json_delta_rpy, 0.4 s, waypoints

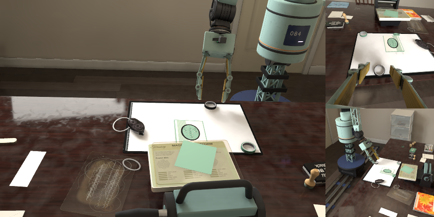R 718 -579 50, 61 -12 -79, -20 -98 0, 80. Base. Camera 1682 -832 644, -82 5 -57, 3 100 4

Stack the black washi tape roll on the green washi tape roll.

{"arm": {"position": {"x": 7.3, "y": -1.4, "z": -15.1}, "rotation": {"roll": -0.4, "pitch": -0.3, "yaw": 0.0}, "grip": 0.35}, "base": {"forward": 0.0, "left": -0.1, "turn_left": 0.0}}
